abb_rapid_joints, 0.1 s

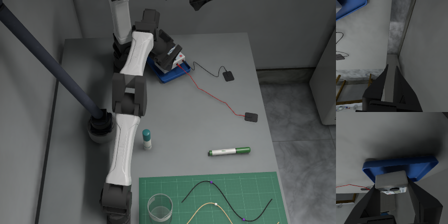R joints 79 63 31 60 113 37, 216 259 38, 47 32 -82, -59 81 -2, 65. L joints -23 -1 100 58 90 -29, 349 448 144, 34 15 -93, 6 98 18, 20. Camera 194 -690 1121, 2 56 -83, 100 -5 0
T_ROB_R: MoveAbsJ [78.7,62.6,30.9,59.9,113.4,36.8], vmax, fine, tool0;
T_ROB_R: g_MoveTo 64.7;
T_ROB_L: MoveAbsJ [-23.3,-0.8,100.4,58.3,90.1,-28.7], vmax, fine, tool0;
T_ROB_L: g_MoveTo 19.6;

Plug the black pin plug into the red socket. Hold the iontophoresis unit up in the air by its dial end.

T_ROB_R: MoveAbsJ [79.0,62.6,35.0,57.1,113.7,37.2], vmax, fine, tool0;
T_ROB_R: g_MoveTo 54.7;
